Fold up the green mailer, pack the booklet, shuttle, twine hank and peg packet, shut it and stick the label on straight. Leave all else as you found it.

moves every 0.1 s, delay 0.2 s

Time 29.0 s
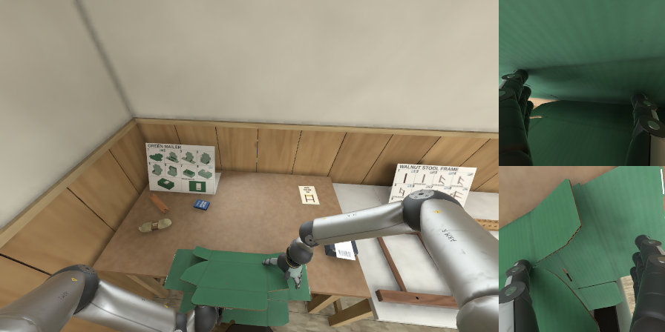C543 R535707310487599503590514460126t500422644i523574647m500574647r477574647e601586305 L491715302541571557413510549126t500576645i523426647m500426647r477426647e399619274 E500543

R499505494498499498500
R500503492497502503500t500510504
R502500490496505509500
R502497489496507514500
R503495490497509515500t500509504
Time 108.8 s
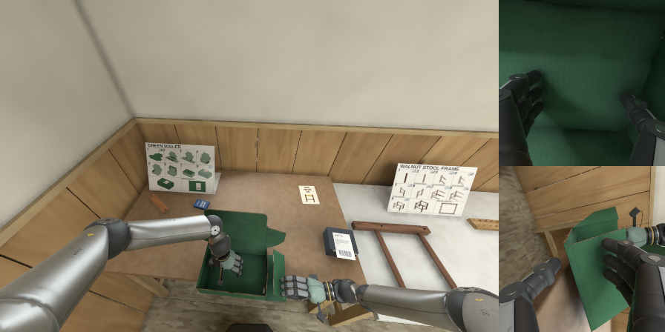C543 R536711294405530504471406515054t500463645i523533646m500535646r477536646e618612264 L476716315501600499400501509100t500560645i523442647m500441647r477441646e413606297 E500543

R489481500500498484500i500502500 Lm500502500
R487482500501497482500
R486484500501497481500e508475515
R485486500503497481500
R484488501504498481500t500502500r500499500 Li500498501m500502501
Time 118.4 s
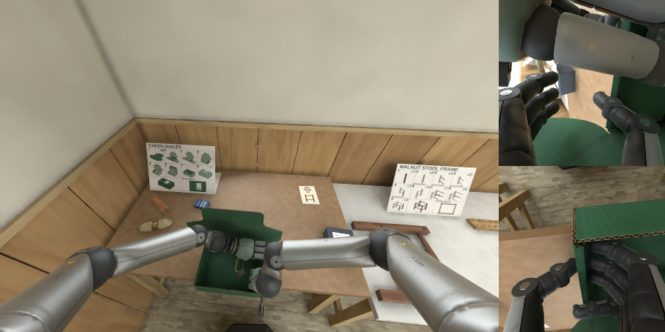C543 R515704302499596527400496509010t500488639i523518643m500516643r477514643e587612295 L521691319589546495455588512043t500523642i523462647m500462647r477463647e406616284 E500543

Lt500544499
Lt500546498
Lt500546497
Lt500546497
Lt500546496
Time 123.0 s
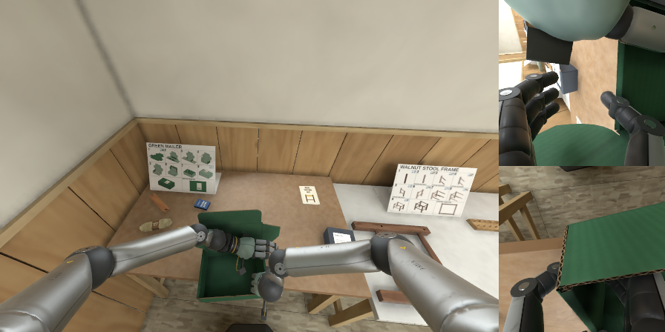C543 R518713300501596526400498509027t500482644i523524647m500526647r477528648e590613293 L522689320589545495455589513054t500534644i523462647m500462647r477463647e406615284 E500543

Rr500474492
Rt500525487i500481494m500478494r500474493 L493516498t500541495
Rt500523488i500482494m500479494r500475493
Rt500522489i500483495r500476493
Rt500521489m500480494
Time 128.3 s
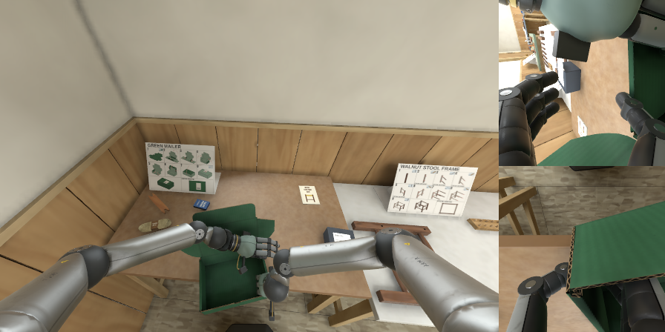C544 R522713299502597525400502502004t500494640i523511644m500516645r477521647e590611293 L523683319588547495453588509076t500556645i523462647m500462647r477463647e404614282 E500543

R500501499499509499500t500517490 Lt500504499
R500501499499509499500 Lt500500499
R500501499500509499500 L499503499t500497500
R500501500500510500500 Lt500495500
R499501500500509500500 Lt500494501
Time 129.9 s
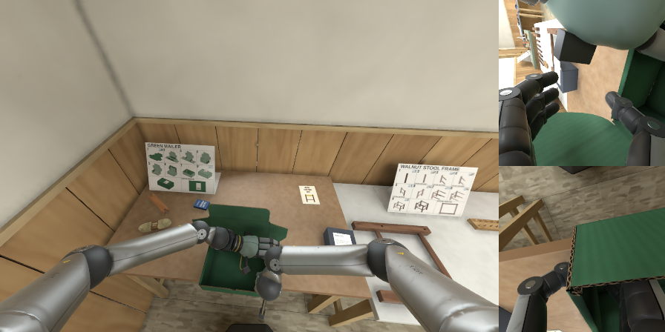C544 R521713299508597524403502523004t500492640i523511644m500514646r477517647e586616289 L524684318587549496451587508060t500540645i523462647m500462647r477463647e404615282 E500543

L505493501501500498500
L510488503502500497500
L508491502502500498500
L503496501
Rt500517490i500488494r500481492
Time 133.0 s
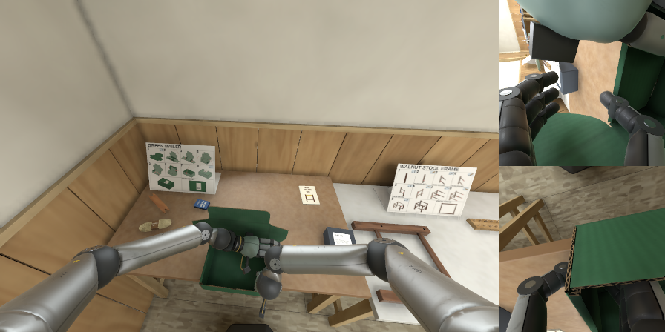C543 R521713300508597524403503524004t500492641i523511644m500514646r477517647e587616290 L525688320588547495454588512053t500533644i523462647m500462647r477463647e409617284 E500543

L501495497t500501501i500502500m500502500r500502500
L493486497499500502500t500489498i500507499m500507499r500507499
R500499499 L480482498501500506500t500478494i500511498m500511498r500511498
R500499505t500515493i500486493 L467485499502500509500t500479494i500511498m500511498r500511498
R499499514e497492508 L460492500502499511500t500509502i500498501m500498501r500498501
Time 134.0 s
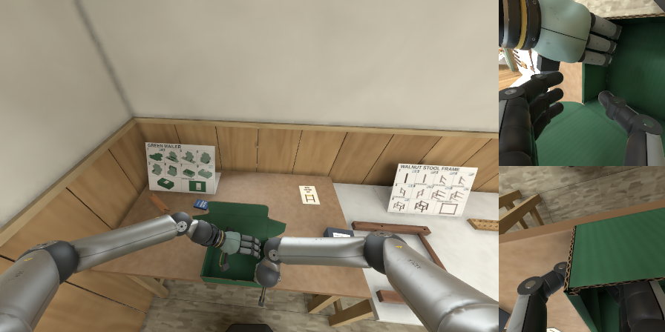C544 R520713310508597523402503522004t500491641i523510644m500513646r477516646e585613293 L498682320572569500432572514048t500533645i523468647m500468647r477468647e389603280 E500543

L458498502503499513500e483480498
L458498502502499512500e484480498
L459498502502499512500
L469498501502499510500
L486499500
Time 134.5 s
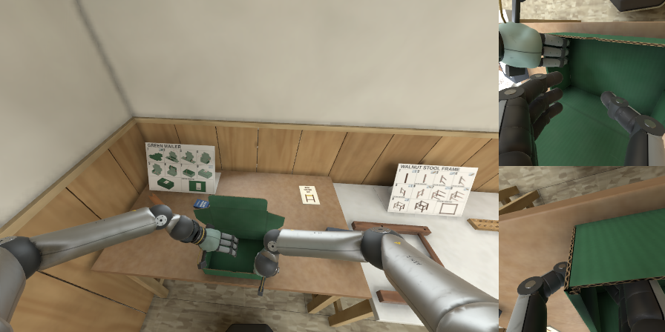C544 R520712314508597523402503522004t500491641i523510644m500513646r477516646e584612294 L475681322555584505417553515049t500535645i523467647m500467647r477467647e379593277 E500543

hold
hold
hold
hold
hold
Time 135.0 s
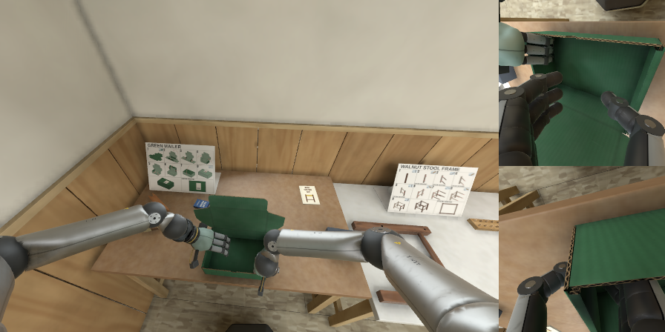C544 R520712314508597523402503522004t500491641i523510644m500513646r477516646e584612294 L471681322551586506414550515049t500535645i523467647m500467647r477467647e378592277 E500543

R501499499
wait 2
Rt500517493m500487495r500482493
Rt500508497i500493497m500494498r500491497
Rt500500499i500500501m500500499r500500499
Rt500500499i500501500m500501500r500500499
Rt500499500r500500499
Ri500501499m500501500r500501500
Rt500499500i500501500m500501500r500501500
Rt500494500i500506500m500506499r500505500
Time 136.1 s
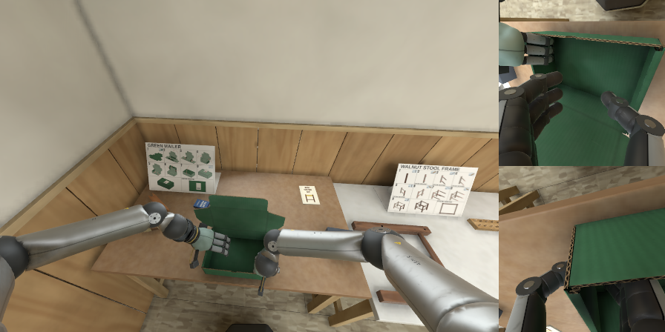C544 R520712314508597524402503522009t500489642i523512644m500515646r477518646e584612294 L471681322551586506415550515049t500535645i523467647m500467647r477467647e378592277 E500543

Rt500485502i500513502m500509500r500508500
Rt500482502i500520502m500512500r500510500
Rt500483502m500512501r500511500
Rt500488501m500510500
Rt500492501m500506500
Ri500502501
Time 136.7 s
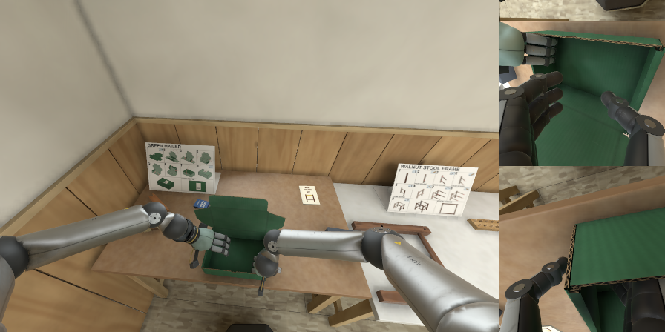C544 R520712314508597524402503522040t500471644i523531646m500529646r477530647e584612294 L471681322551586506415550515049t500535645i523467647m500467647r477467647e378592277 E500543

hold
hold
hold
R501487499
R501468499e504491506
R501456500e502485512
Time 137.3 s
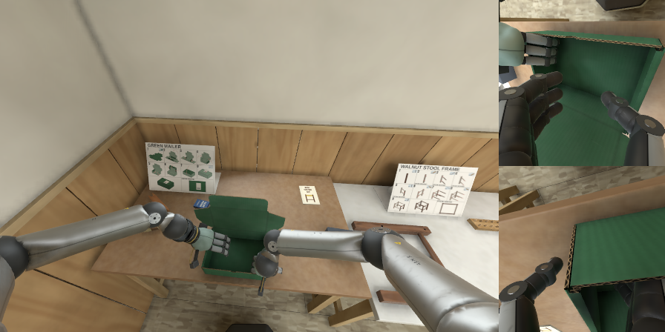C544 R520712314508597524402503522049t500466645i523534647m500533646r477533647e585611294 L471681322551586506415550515049t500535645i523467647m500467647r477467647e378592277 E500543

R501454500i500499500e497475522
R502453499e493464530
R502454499e490455532
R502466499e491463524
R501484499
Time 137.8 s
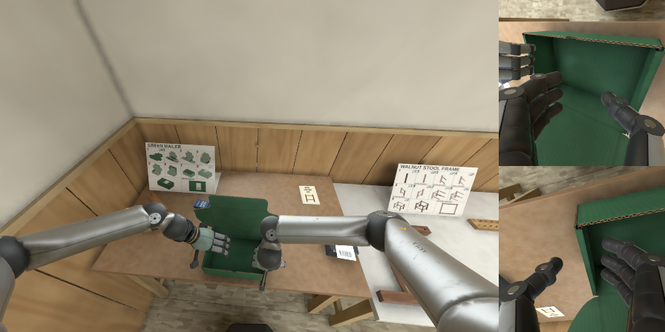C544 R520689314507597524402501522049t500466645i523534647m500533646r477533647e584596306 L471681322551586506415550515049t500535645i523467647m500467647r477467647e378592277 E500543

hold
R501499499
hold
B500498503
B502494512
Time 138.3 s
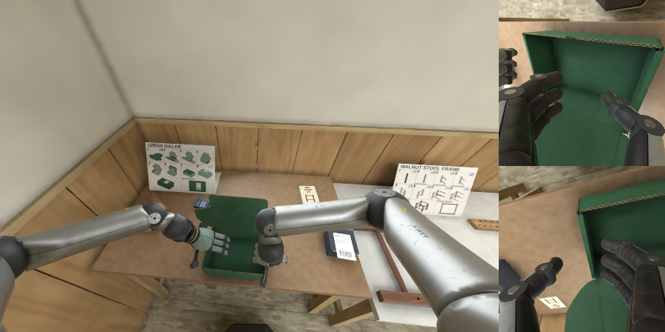C544 R520682314507597524402502522049t500466645i523533647m500533646r477533647e582592308 L471681322551586506415550515049t500535645i523467647m500467647r477467647e378592277 E500543

B504488525
B505483537
B507477548
B508473557
B510470566
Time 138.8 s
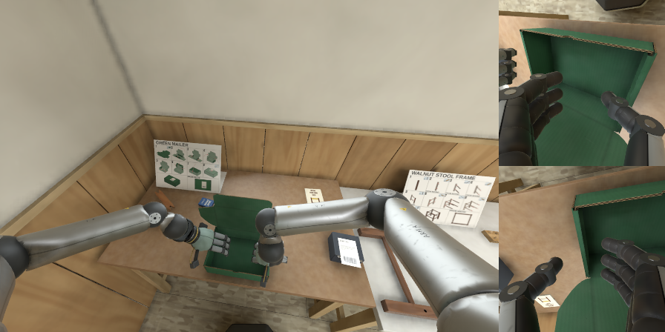C544 R520682314508597524402502522049t500466645i523533647m500533646r477533647e583592310 L472681322551586506415550515049t500535645i523467647m500467647r477467647e379592275 E500543

B511467572
B512465575
B512465577
B512465578
B512465575
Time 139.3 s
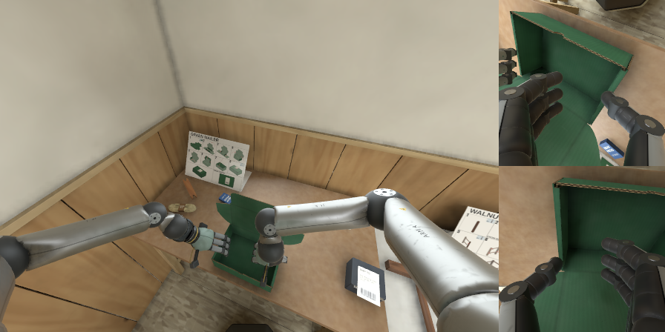C544 R520682315507597524402502522049t500466645i523533647m500533646r477533647e582592312 L471681322551586506415550515049t500535645i523467647m500467647r477467647e378592274 E500543

B511468569
B510471564
B508474556
B506478546
B505484534
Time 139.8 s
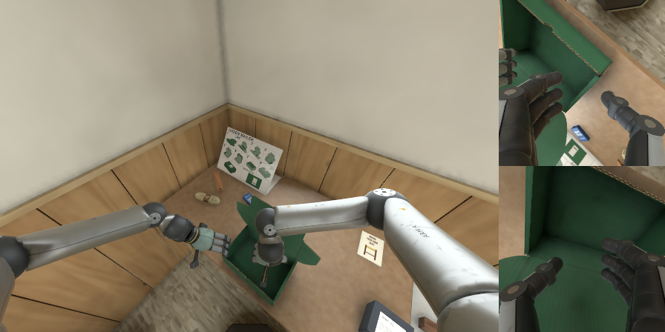C544 R520682314507597524402502522049t500466645i523533647m500533646r477533647e581592310 L471681322551586506414550515049t500535645i523467647m500467647r477467647e378592275 E500543

B503490522
B501496510
hold
hold
hold
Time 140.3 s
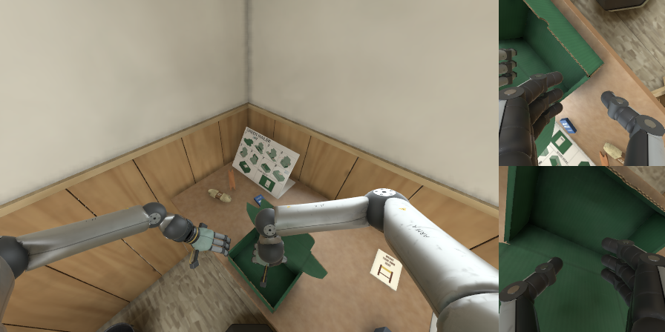C544 R520682314507597524402502522049t500466645i523533647m500533646r477533647e582592308 L471681322551586506414550515049t500535645i523467647m500467647r477467647e377592276 E500543

hold
hold
E500506
E500520
E500535
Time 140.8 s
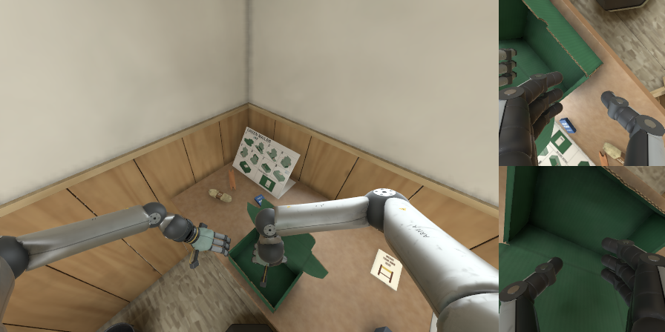C544 R520682314507597524402502522049t500466645i523533647m500533646r477533647e582592308 L471681322551586506415550515049t500535645i523467647m500467647r477467647e378592277 E500543

E500536
hold
hold
hold
hold
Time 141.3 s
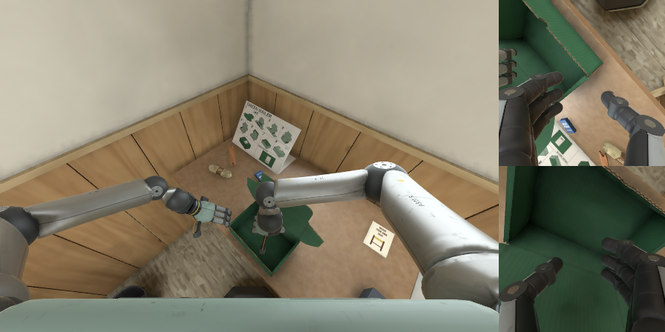C552 R520679316507597524402502522049t500466645i523533647m500533646r477533647e582589310 L471678324551586506415550515049t500535645i523467647m500467647r477467647e378589278 E500551

hold
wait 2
R495477504t500497500i500503500m500503500r500503500e491476513
R490455509t500493500i500506500m500507500r500507500e483450524
R488446512t500490500i500509500m500510500r500510500e479435525
R488447511t500488500i500511500m500511500r500511500e480432519
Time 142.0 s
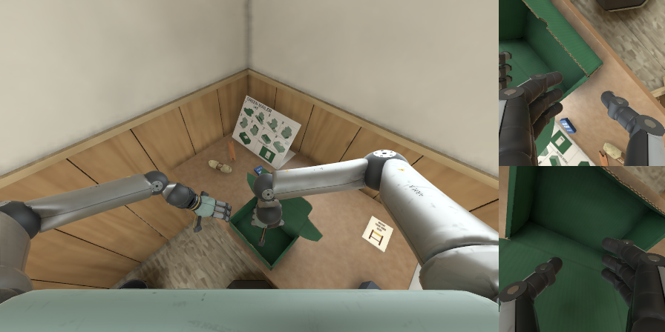C552 R517670318507597524402501522054t500464645i523536647m500535646r477535647e579578315 L471678324551586506414550515049t500535645i523467647m500467647r477467647e378588278 E500552

R491446511499501500500t500488500i500512500m500511500r500512500e484428512
R494445510499503500500t500487500i500512500m500512500r500512500e489428505
R497445510498504500500t500487500i500512499m500512500r500512500e494428498
R498446511498504501500t500487500i500511499m500512500r500511500e497429491
R503446511498503501500t500488500i500511500m500511500r500511500e502430483
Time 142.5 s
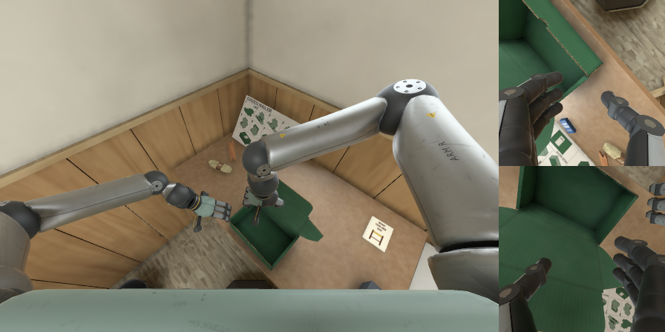C552 R513642325507597523403501525088t500447645i523553647m500553647r477553647e571541320 L471678324551586506415550515049t500535645i523467647m500467647r477467647e378589278 E500552

R507446511498503501500i500508500e509438479
R512447511498504501500e514446475
R515448511498504502500e520457475
R521451511498504501500
R526453511499504501500
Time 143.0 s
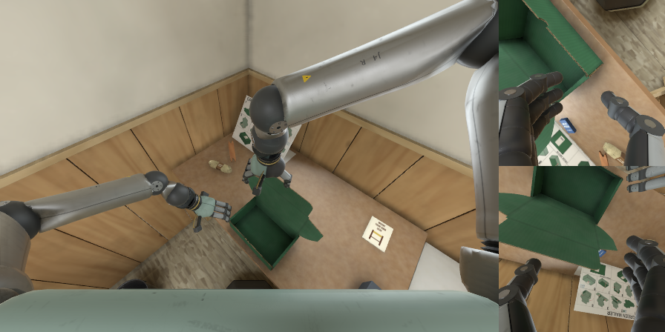C552 R516613331506598519405500531110t500436645i523564647m500563647r477563647e577509309 L471678324551586506415550515049t500535645i523467647m500467647r477467647e378588278 E500552

R533457510499504501500e531478473
R538462508498503501500e529476469
R543467507498503501500e532484471
R548473506498504501500e535495475
R552481506499504501500e535502477
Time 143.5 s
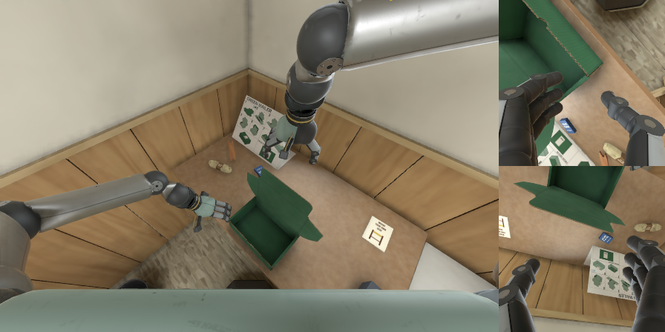C552 R534591337505599516407498537111t500435645i523564647m500563647r477564647e595497294 L471678324551586506415550515049t500535645i523467647m500467647r477467647e378588278 E500552

R554488506499504501500e534506478
R555494504498504501500e532509480
R555499502498504500500
R554504501499503500500
R554509501499503500500
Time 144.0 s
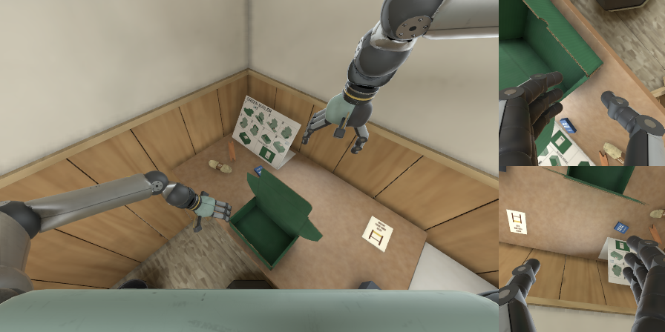C552 R562585340503599513410497543111t500435645i523564647m500563647r477564647e614501281 L471678324551586506414550515049t500535645i523467647m500467647r477467647e378589278 E500552

R553513500499504500500e524517484
R552515500499504500500e521517485
R550518499498504500500e519518487
R549521499498504501500e517520489
R548524499499503501500e517522490
